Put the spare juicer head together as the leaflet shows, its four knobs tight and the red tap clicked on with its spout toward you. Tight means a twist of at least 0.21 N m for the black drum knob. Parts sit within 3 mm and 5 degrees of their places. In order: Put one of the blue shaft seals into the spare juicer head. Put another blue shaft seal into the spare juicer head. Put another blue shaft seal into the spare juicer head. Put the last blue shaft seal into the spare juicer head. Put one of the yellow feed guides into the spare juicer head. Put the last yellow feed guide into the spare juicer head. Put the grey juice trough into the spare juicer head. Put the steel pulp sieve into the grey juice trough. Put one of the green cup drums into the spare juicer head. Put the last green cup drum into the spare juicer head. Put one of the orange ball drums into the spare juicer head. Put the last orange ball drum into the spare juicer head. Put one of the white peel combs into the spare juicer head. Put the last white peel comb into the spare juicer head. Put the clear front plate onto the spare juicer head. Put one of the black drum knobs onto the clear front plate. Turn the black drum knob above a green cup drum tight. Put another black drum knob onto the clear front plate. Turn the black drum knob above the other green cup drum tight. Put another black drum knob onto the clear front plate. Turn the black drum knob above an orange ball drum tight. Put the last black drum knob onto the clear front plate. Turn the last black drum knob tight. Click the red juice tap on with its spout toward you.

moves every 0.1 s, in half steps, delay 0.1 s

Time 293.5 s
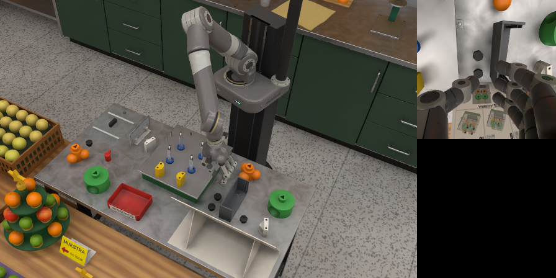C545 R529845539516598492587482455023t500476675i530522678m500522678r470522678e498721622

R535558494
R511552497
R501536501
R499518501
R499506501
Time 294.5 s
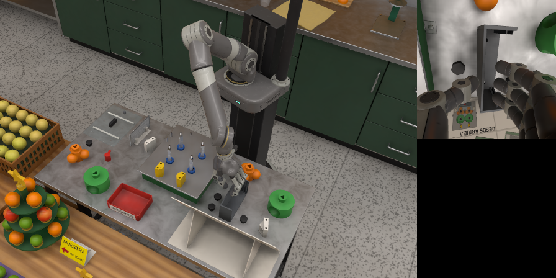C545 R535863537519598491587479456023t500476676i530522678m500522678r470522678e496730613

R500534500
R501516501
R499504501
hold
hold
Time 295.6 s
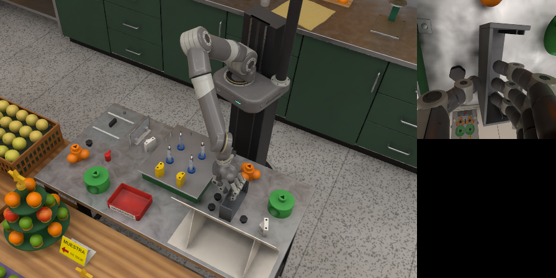C545 R535868538519598490587479455013t500480675i530518678m500517678r470517678e496732611

Rt500504500i500496500m500495500r500495500
Rt500504500i500496500m500495500r500495500
Rt500504500i500496500m500495500r500495500
Rt500504500i500496500m500495500r500495500
Rt500499500i500496500m500500499r500499500
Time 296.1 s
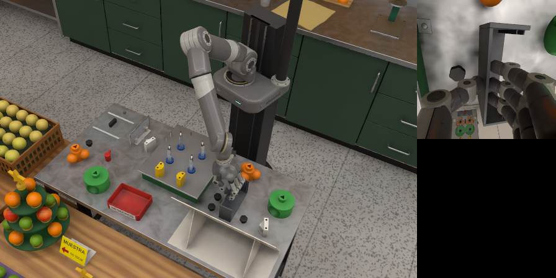C545 R535868537519598490587479455002t500485676i530511678m500510679r470510679e496732611

Ri500495500m500501499
Rt500505498i500498499m500496498r500496498
Rt500516493i500495497m500491497r500491496
Rt500524488i500491495m500486495r500487494
Rt500525487i500489494m500486494r500486494
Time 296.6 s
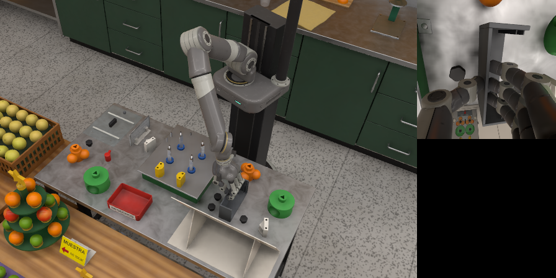C545 R535868538519598490587479455000t500486675i530510678m500509678r470509678e496732611

Rt500524488i500488495
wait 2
R500470500e494490517
R497438503500502500500
R488410511500508500500
R480392519501516499500
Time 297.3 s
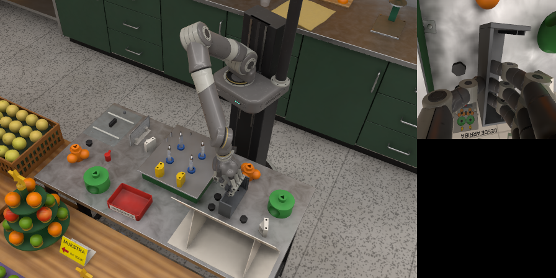C545 R534856538518598489586479453000t500486675i530510677m500509678r470508678e496726618

R467390532501526499500
R454398544500536500500
R441412557501546499500
R431426567501554499500
R424440574501560499500
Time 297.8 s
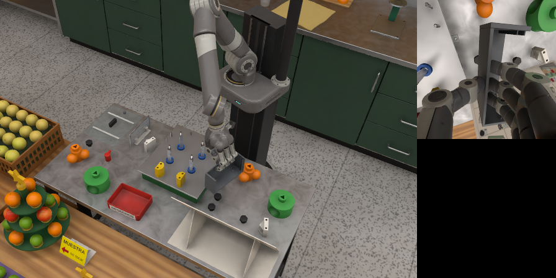C545 R520830552513598483562479425000t500486675i530510678m500509678r470508678e506706644

R419450578501564499500
R418456579501566499500
R418458579501568499500
R418458579501566499500
R419458578500566500500
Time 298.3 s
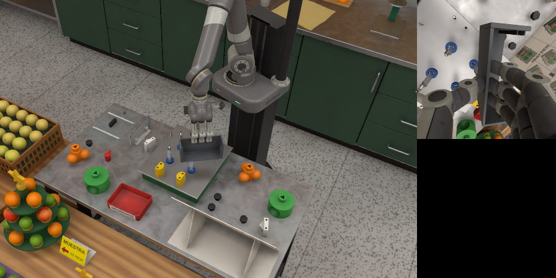C545 R498818574502598478506478403000t500486675i530510678m500509678r470508678e535694661

R418458576501566501500
R422466572503562500500
R435500560501550499500
R453536543500536500500
R474548525501520501500
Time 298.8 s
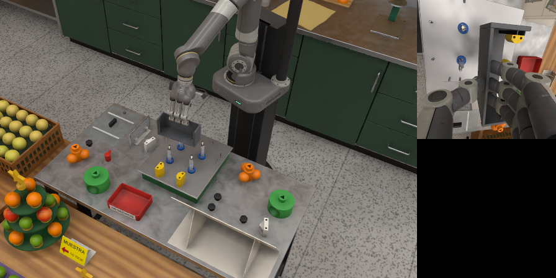C545 R480815591491598480457478413000t500486675i530510678m500509678r470508678e547693660

R491544508501508501500m500485494r500488495
R500526500
hold
hold
hold
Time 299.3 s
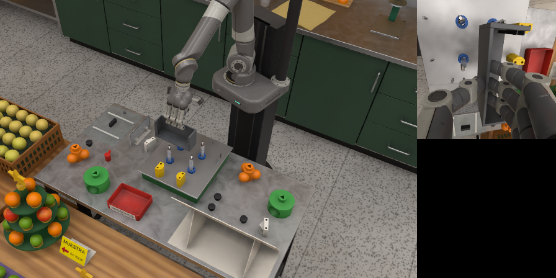C545 R479821592490598481454479414000t500486675i530509678m500509678r470508678e540694662

B499500500
B492500500
B478500500
B463500500
B452500499
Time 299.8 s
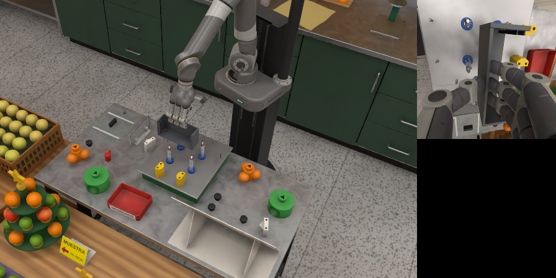C545 R485822598490598481454479414000t500486675i530509678m500509678r470508678e546694669

B446500499
B445500500
B450500500
B459500500
B471500500
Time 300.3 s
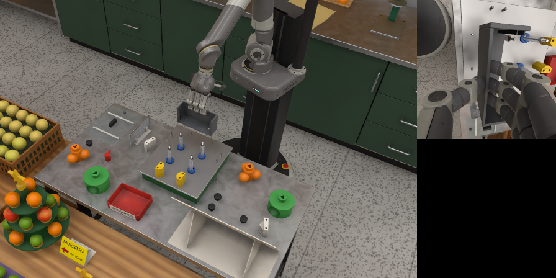C545 R505821619490598481454478414000t500486675i530509678m500509678r470508678e565694688

B486500500
hold
hold
hold
Rt500523489m500484493
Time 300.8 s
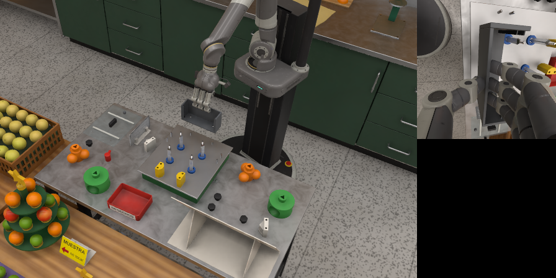C545 R506821621490598481454479414000t500486675i530509678m500509678r470508678e568694691

hold
hold
R500518500
R501540501
R500560500
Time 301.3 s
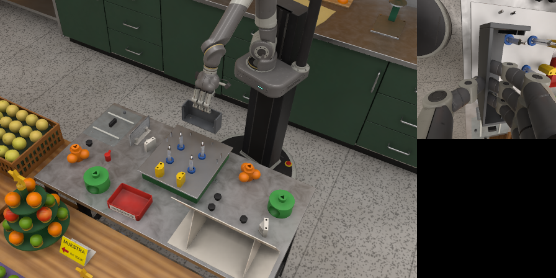C545 R507826621490598481454479414000t500486675i530509678m500508678r470508678e562694692

R501570499
R503566497
R503554497500500503500
R501536499
R503522500
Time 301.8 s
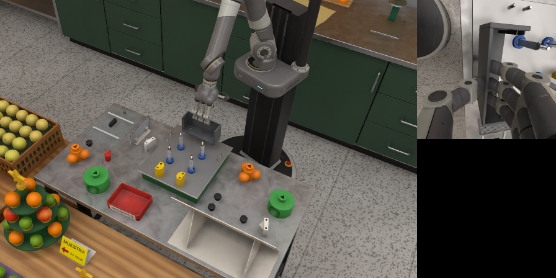C545 R507842621490598481454479414000t500486675i530509678m500508678r470508678e544699689

R501510501
hold
hold
R501500501
R500504500
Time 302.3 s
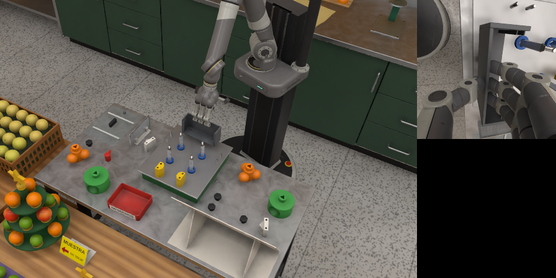C545 R507844621489598481454478414000t500486675i530509678m500508678r470508678e543699688

R500508500500498500500
R500508500
R500508500
R501508501
R501510501
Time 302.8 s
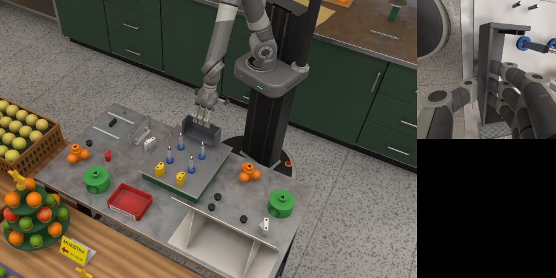C545 R507846621490598481455479414000t500486675i530509678m500508678r470508678e541700687

R500510500
R500510500
R500508500
R500508500m500484492r500489496
R500510500
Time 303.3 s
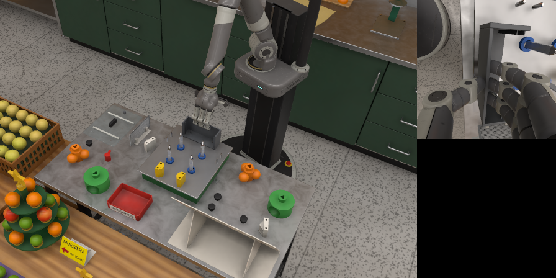C545 R507849621490598481455479414000t500486675i530509678m500508678r470508678e539701685

R500510500
hold
R500498500
hold
hold
hold
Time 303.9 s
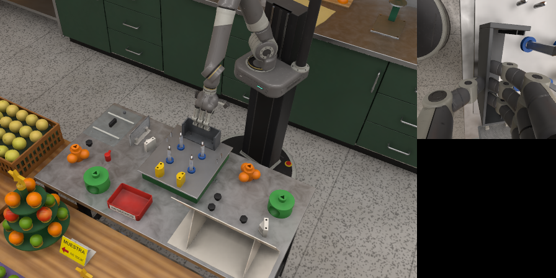C545 R507850621489598481455479414000t500486675i530509677m500508678r470508678e538701684

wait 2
R501498501t500521490i500489495r500490495
R501498501500498500500t500509496i500495498m500493497r500495498
Rt500499500i500501500m500501500r500501500
R500498500500500500500t500498500i500502500m500502500r500502500
Rt500497500i500503500m500503500r500503500
Rt500497500i500504500m500503500r500504500
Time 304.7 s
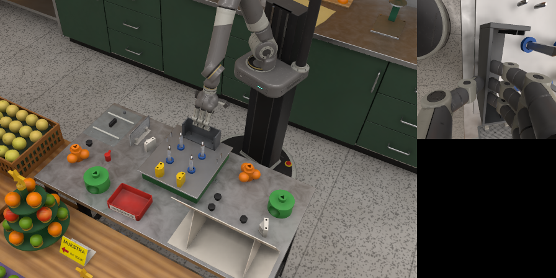C545 R507850621489598481455479413004t500483676i530512678m500511678r470510679e539701684

R500500500t500493500i500507500m500508500r500510500
R500498500t500497500i500504500m500505500r500506500
R500474500t500494500i500507500m500508500r500508499
R494448500500504500500t500497500
R462446506501522499500r500504500
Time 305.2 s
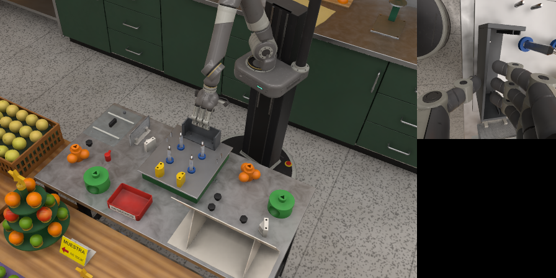C545 R507844621489598481454478414019t500477676i530519678m500519678r470519678e543699688

R423458513504544496500
R395482515507560493500m500501500
R384504518507568493500
R379512519507570493500
R378514520506570492500
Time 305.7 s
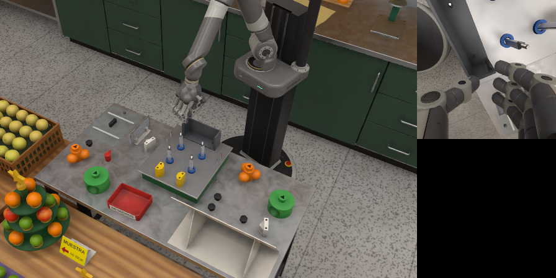C545 R479840626488599494414487451021t500476676i530521678m500521678r470521678e533704685

R378514520504570493500e425544480
R378514520503568494500
R378514520502568493500
R379516519499568493500
R385524519499566493500
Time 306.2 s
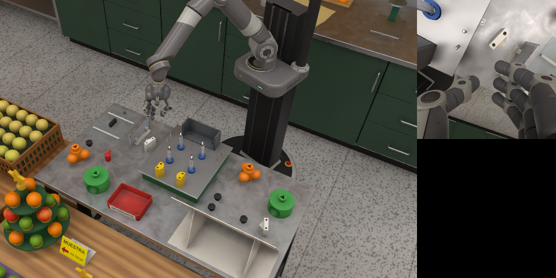C545 R446844632496600501401496515022t500476676i530521678m500521678r470521678e513718680

R399534519497558494500
R429550513497540497500
R460560508499522501500
R484554501500510503500
R497538500
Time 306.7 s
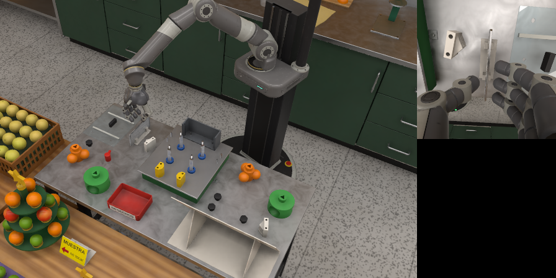C545 R429857635501600501412500547022t500476676i530521678m500521678r470521678e500733676

R500520500
hold
hold
hold
R500518500
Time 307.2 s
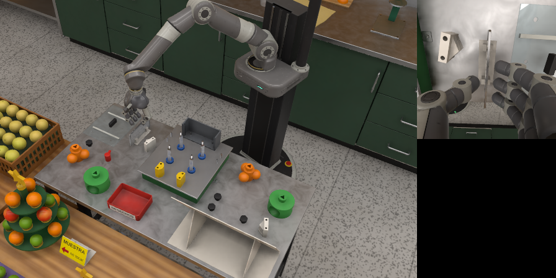C545 R429860635500600501412499547022t500476676i530521678m500521678r470521678e499734676

R500536500499500499500e484520507
R500538500
R499524501
R501512499
hold
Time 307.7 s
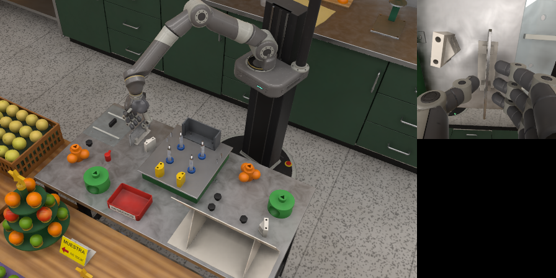C545 R429867636500600500412500547022t500476676i530521678m500521678r470521678e496739676

hold
hold
Rt500505500i500495500m500495500r500494500
hold
Rm500495500
Rt500505500i500495500m500495500r500494500
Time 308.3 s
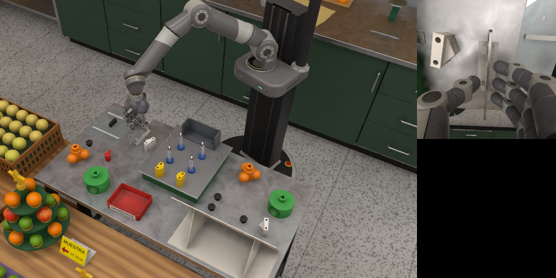C545 R429867636500600500412500547014t500480676i530518678m500518678r470517678e496739676

Rt500505500i500495500m500495500r500494500
Rt500505500m500495500r500494500
Rt500505500i500495500m500495500r500494500
Rt500505500i500495500m500495500r500495500
Rt500499500i500495500m500495500r500499499
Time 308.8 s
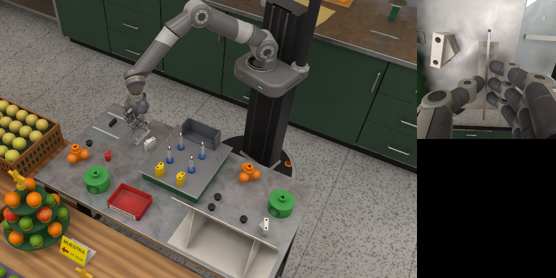C545 R429867636500600500412500547002t500485676i530511678m500511678r470510679e496739676

Rt500504498i500498499m500498499r500496498
Rt500514493i500494497m500494497r500491496
Rt500524488i500491495m500490495r500487495
Rt500526486i500489494m500488494r500486494
Rt500524487i500489495
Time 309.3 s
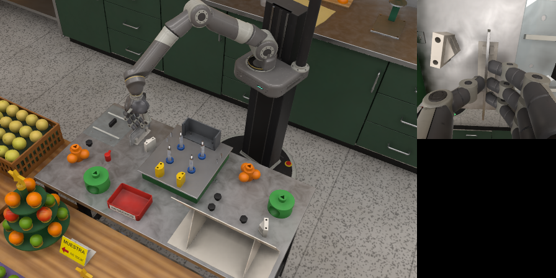C545 R429868636500600500412500547000t500487675i530509678m500509678r470508678e496739676

hold
Rt500523488
hold
R500484500
R500456500
R506424497499504501500
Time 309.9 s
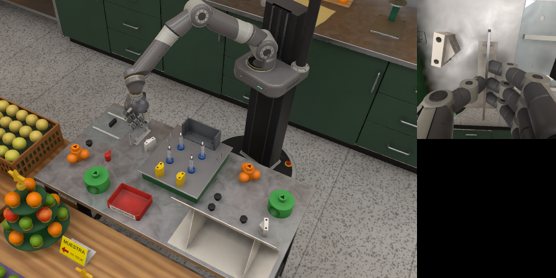C545 R428863636500600500412500547000t500488675i530509677m500509678r470508678e497736677

R514400495500508500500
R531390489500518500500
R553396480501532501500
R574412470503546500500
R590432463503558500500e574444487
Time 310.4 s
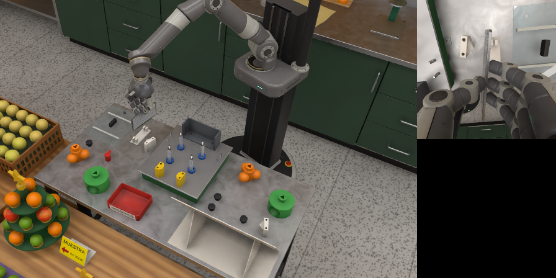C545 R440836631498600500426498567000t500488675i530510677m500509678r470508678e514718676

R600448459503564500500
R607456458503566500500
R608460457504568499500
R607462455504568499500
R605462457504568499500
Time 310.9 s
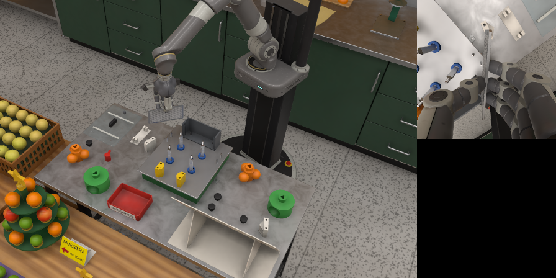C545 R468823619498600504480496598000t500488675i530510677m500509678r470508678e535706672

R607460458504568499500
R605466457506566497500
R601476458506564497500
R581502466503552497500
R551534478501534499500
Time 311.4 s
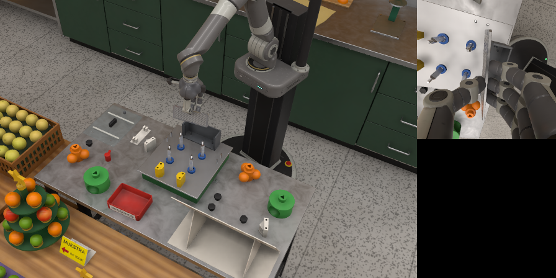C545 R496817607502600507539493592000t500488675i530510677m500509678r470508678e549701670

R524552491501518499500
R507546496e480510486
R501526499
R501508501
hold
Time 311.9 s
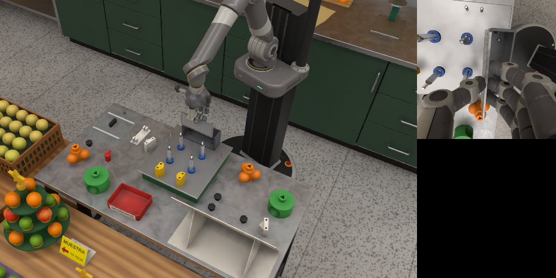C545 R499826606503600507546492588000t500488675i530510677m500509678r470508678e547703666

hold
hold
R506498509501500501500
R512496519504500504500
R515496521506500506500
R514500517504500507500
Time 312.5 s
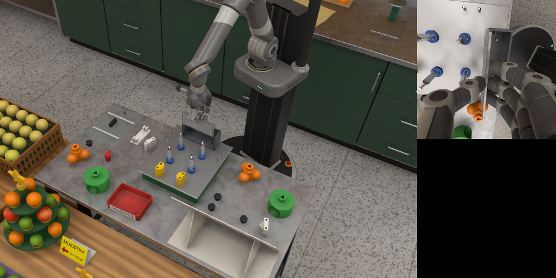C545 R501826608501600509546491588000t500488675i530510677m500509678r470508678e549701668

R508504511503500506500
R504508507
R500512503
R501516501
R504514499
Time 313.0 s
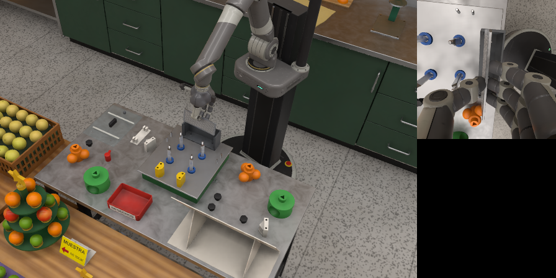C545 R502828611498599511547491588000t500488675i530510677m500509678r470508678e550701668

R506512497
R503512497
R500516500500500497500
R494522503497500494500
R491528503494500491500i500488494m500488494
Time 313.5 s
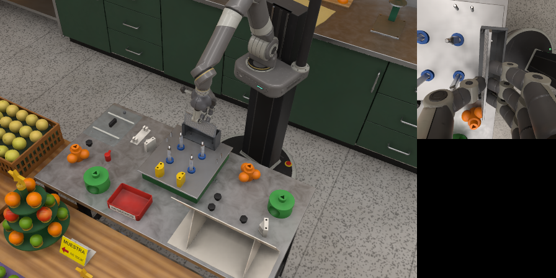C545 R503832611500599511546490588000t500488675i530510677m500509678r470508678e548703666

R493532504496500493500
R494538503497500494500
R497540503
R499538501
R500532500
